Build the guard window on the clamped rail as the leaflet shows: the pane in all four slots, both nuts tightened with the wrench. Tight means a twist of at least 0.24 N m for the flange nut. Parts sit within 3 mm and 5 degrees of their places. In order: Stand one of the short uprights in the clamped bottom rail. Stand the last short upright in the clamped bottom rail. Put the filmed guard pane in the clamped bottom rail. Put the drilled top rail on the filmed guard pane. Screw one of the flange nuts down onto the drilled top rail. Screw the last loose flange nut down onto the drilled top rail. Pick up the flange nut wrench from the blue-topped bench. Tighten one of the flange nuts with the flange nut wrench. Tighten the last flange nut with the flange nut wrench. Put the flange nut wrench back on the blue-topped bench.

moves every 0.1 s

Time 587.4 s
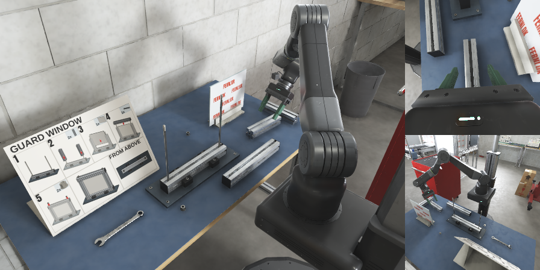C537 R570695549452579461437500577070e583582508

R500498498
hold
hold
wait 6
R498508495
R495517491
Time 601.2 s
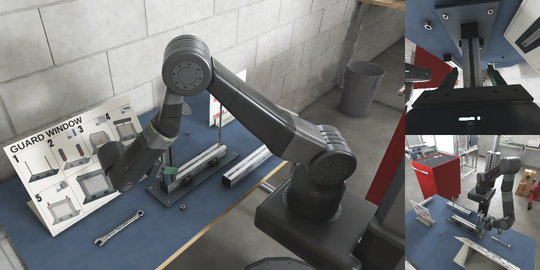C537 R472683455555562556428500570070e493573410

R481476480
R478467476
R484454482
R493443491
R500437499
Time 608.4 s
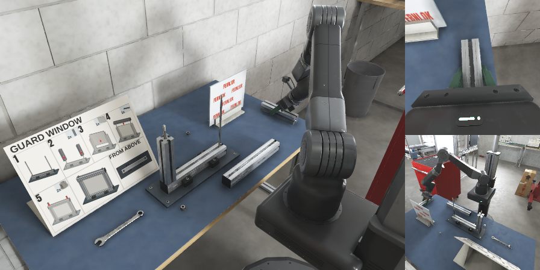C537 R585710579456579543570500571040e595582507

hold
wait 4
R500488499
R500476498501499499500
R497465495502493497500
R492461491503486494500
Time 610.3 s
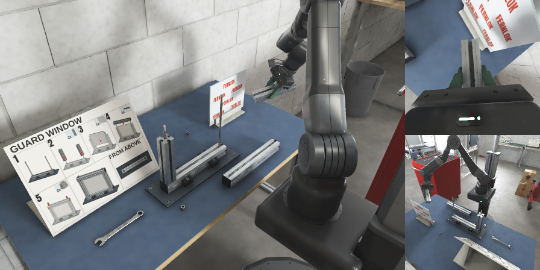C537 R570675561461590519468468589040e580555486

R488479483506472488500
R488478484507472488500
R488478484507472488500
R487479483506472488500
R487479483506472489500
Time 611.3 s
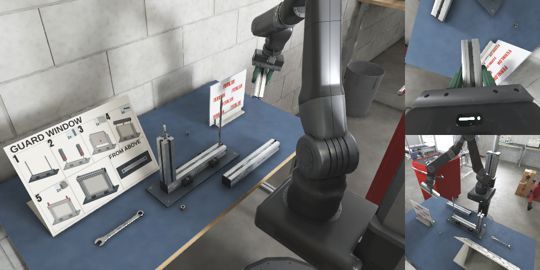C537 R556653544482597515402481502040e569540461

R483479482508471498500
R482479482508470500500
R481479481507470503500
R481480480507470504500
R480481480507471506500
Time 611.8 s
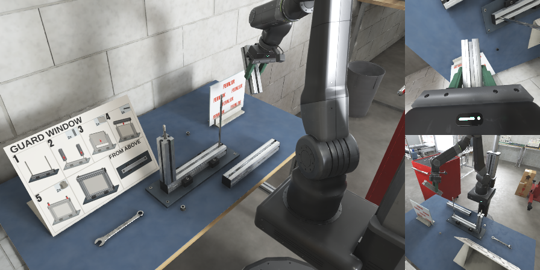C537 R546643535471594517417484446040e570534448

R479481480505471508500
R480481480504471510500
R480482479504471511500
R480482479504471512500
R480482479503471512500
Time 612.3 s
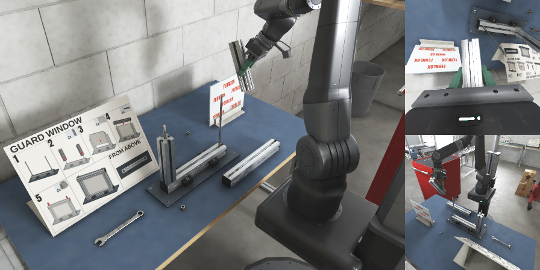C537 R535633523449586503461480410040e573533443

R481482478503471512500
R481483478503472512500
R482482478503472512500
R482483477502471512500
R482482477502471512500
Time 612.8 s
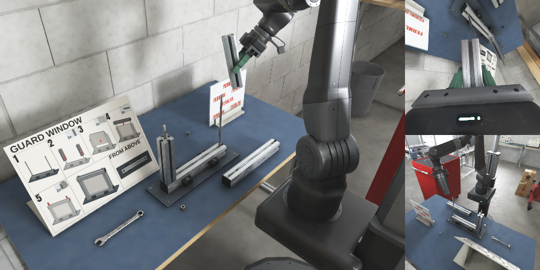C537 R525624512437574476518484403040e572533445

R483483478502471512500
R484483478503471512500
R485485478503473512500
R487492481502478510500
R491500486501483507500
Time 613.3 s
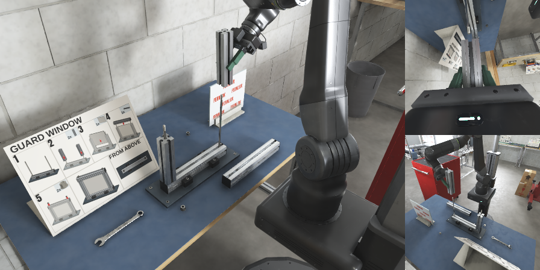C537 R516617500442563449565497424040e568535450

R495507492500490504500
R499510497500496502500
R501507498
R501502499
hold
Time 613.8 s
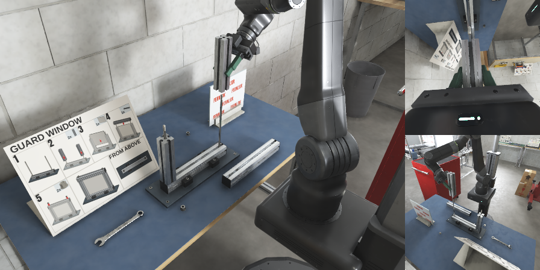C537 R515621499445561443572500430040e566536453

hold
hold
hold
hold
R501498498
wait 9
R501501499
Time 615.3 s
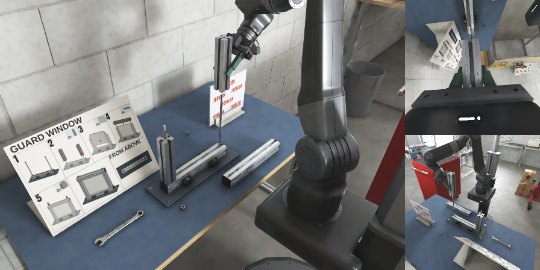C537 R515621499445561444572500430040e566536453

R501504499
R500505500
R500504500
R500504499
R501505499
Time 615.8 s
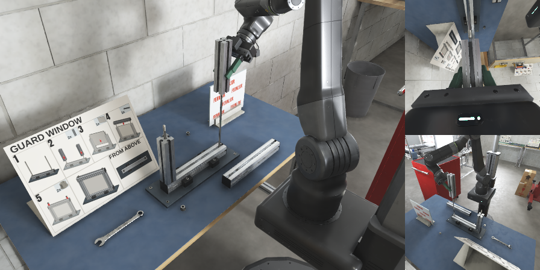C537 R515624499445561444572500430040e566537454

R501505499
R501505499
R500504499
R500504499
R500504499
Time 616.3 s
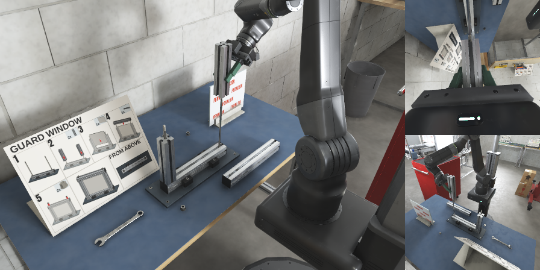C537 R515627499445561443572500430040e565538456

R501504499
R500499499
R500499499
hold
hold
hold
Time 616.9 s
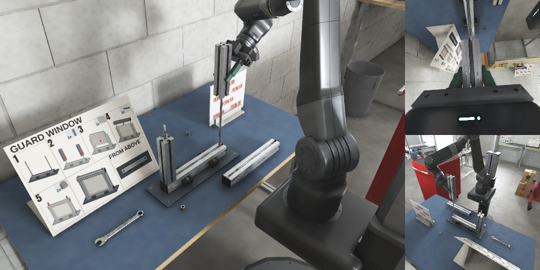C537 R515627499445561444572500430040e565538456

hold
hold
hold
R501500499
R501501499
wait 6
R501501498
R500501498
hold
R499501499
hold
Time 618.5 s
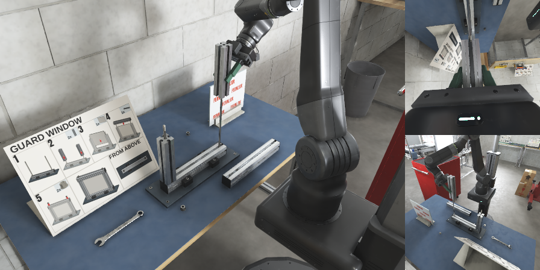C537 R515627499444561444572501430040e565538456

R500501500
hold
R501501500
hold
R502502500
hold
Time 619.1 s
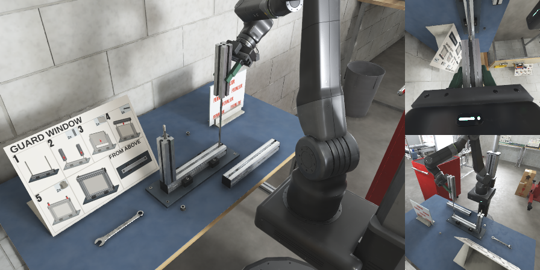C537 R515627499444561443572500430040e565538457

R502501499
R502501498
R501499498
R501500498
R500501499
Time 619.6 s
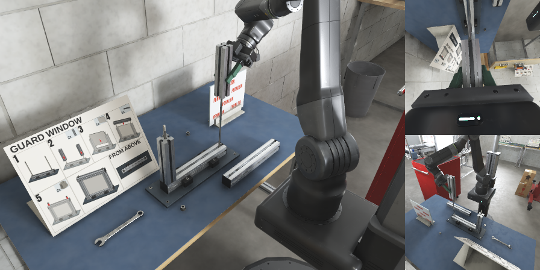C537 R516627499444561444571501430040e565538456

R500501499
R501501499
R501501499
R500502498
R500502498
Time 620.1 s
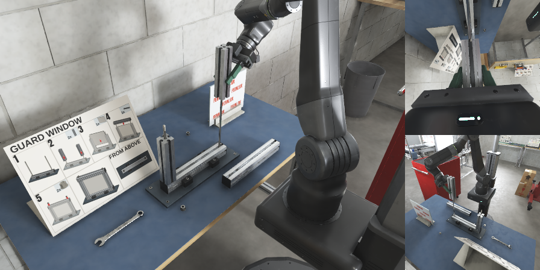C537 R516629499445561444571500430040e565538457

R501502499
R501501499
R500501498
R500502498
hold
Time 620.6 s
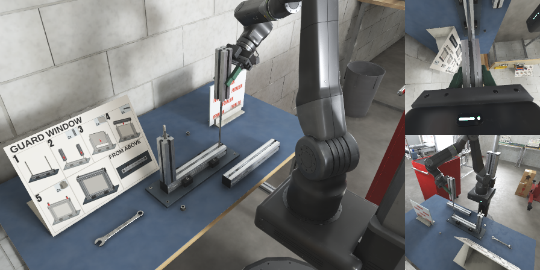C537 R516630499445561444571500430040e564539458

R501501499
R501502499
R501502499501500500500
R500501499
R500501498
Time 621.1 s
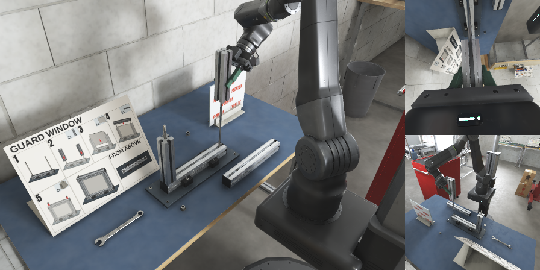C537 R516632499445562444572501430040e564539458

R500501499
R500501499
R501501499
R501502498
R500502499
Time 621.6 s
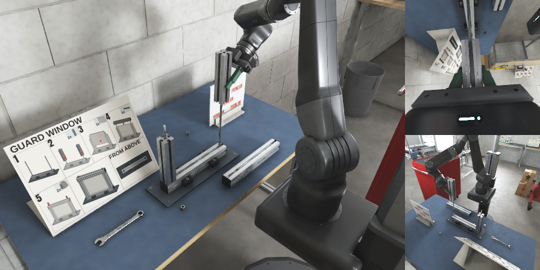C537 R516633499445562444571501430040e564539459

R500501499
R501501499
R501501498
R500502499
R500502499
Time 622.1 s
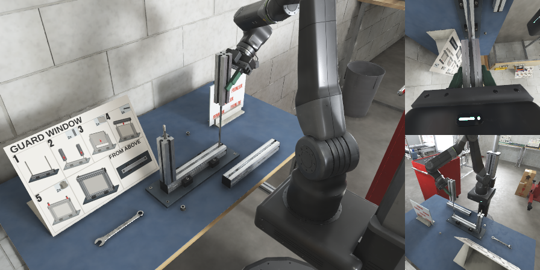C537 R516635499445562444572501430040e564540460

R500501499
R501501498
R501502498
R501502499
R500501499
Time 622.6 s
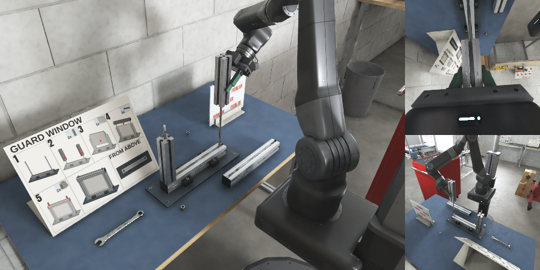C537 R516636499445562444571501430040e563540461

R500501499
R500501499
R501502499
R501502498
R501501498
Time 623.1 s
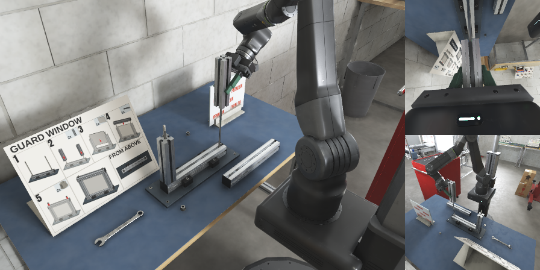C537 R516638499445562444571501430040e563541462

R500501499
R500501499
R500501499
R501501498
R501502498
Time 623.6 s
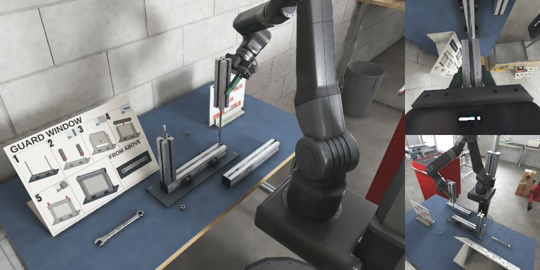C537 R516639499445562444572501430040e563541462

R501502499
R501501499
R500501499
R500501499
R500501499
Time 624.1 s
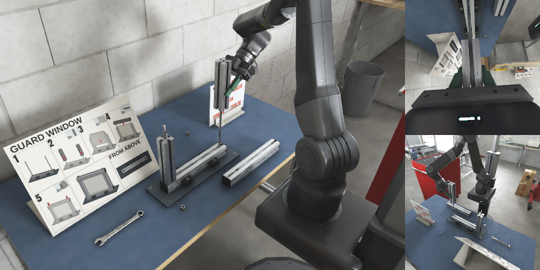C537 R516641499445562444572501430040e562542463

R501501499
R501502498
R501502498
R500501499
R501501499
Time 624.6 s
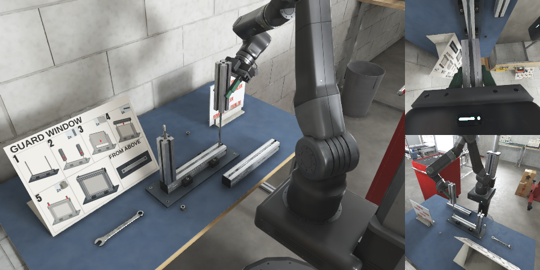C537 R516642499445562444571501430040e562542464

R501501499
R500501498
R500501498
R500501499
R501501499499500499500
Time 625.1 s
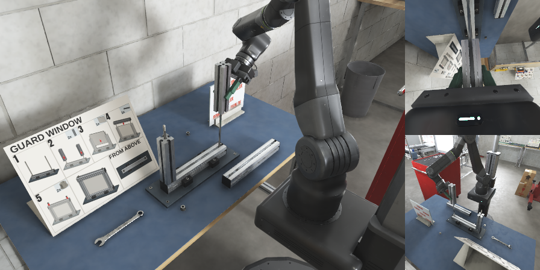C537 R516643499445562444571501430040e562543465

R501502499
R501502498500500500500
R501501498
R501501499
R500502499
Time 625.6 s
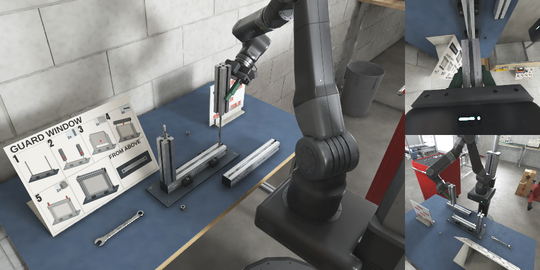C537 R516645499445562444571500430040e562543466

R500502499
R500501499
R500501499
R501501499
R501501499
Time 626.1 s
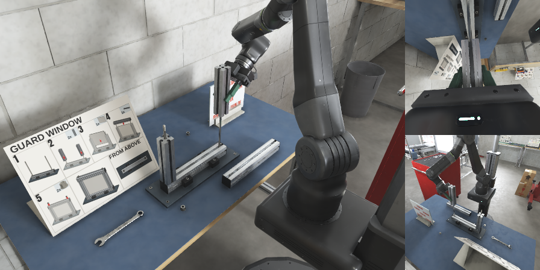C537 R516646499445562444572500430040e561544467

R500501498
hold
hold
R501499499
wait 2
R500500499
R500509499
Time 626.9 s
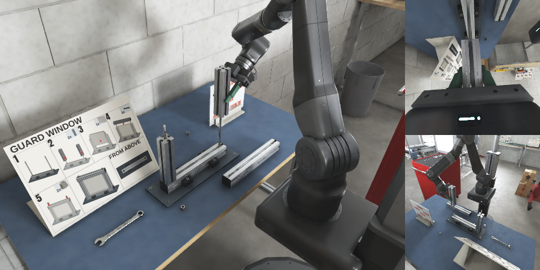C537 R516647499445562444571500430040e561544467

R501520498
R501532498
R501541499
R500547499500500500500
R500547499
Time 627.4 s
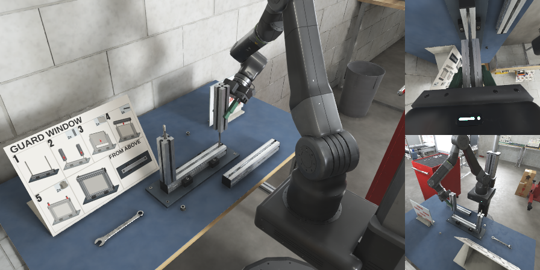C537 R516663499445562444572500430040e556553479

R501541499500500501500
R501533498
R501522499
R500513499
R500508498
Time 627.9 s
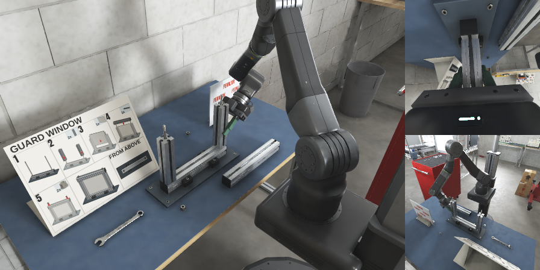C537 R516682499445561443572500430040e553563489

R500506499
hold
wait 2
R500500499500500500530
hold
hold
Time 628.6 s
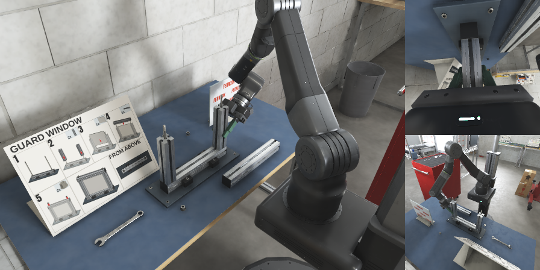C537 R516684499445561443572500430040e553564490

hold
hold
hold
R504495502
R509489507
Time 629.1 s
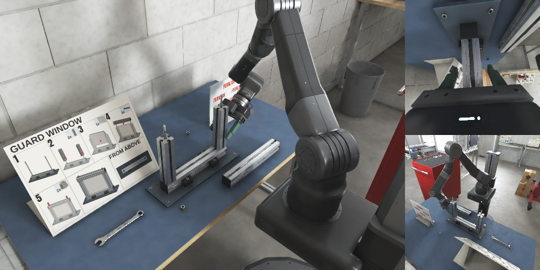C537 R516684499445561443572500430070e553564490

R516482515
R522475521
R523473530503500496475
R520474541509499491500
R515476549514499487500
